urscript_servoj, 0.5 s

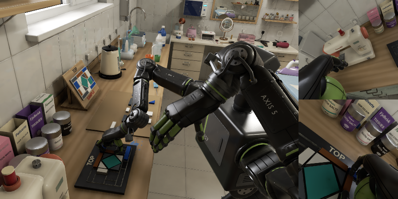R joints 104 46 -118 126 45 -79 109, 461 -189 22, 7 -2 -100, 95 -30 7, 22, tips 17 21 107, 17 71 108, 7 45 63, -10 43 56, -22 41 51. L joints 144 51 -80 116 110 -105 69, 315 185 384, 0 0 -100, -100 0 0, 96, tips 15 12 123, 21 -106 124, 4 -106 125, -13 -107 122, -28 -104 102. Torso joints 389. Base. Camera 490 589 725, -21 -85 -48, -98 19 7
servoj([1.8096, 0.7949, -2.0633, 2.2051, 0.7854, -1.3766, 1.8984]) # right
rq_move(198) # right
set_thumb([0.017, 0.021, 0.107]) # right
set_index([0.017, 0.071, 0.108]) # right
set_middle([0.007, 0.045, 0.063]) # right
set_ring([-0.010, 0.043, 0.056]) # right
set_little([-0.022, 0.041, 0.051]) # right
servoj([2.5071, 0.8946, -1.3997, 2.0314, 1.9219, -1.8381, 1.2003]) # left
rq_move(0) # left
set_thumb([0.015, 0.012, 0.123]) # left
set_index([0.021, -0.106, 0.124]) # left
set_middle([0.004, -0.106, 0.125]) # left
set_ring([-0.013, -0.107, 0.122]) # left
set_little([-0.028, -0.104, 0.102]) # left
set_torso([0.389])
set_base([0.000, 0.000, 0.0000])

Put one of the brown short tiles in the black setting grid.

rq_move(183) # right
set_thumb([0.017, 0.018, 0.107]) # right
set_index([0.016, 0.075, 0.108]) # right
set_middle([0.007, 0.044, 0.068]) # right
set_ring([-0.010, 0.042, 0.058]) # right
set_little([-0.022, 0.040, 0.052]) # right
set_base([0.000, 0.000, 0.0001])
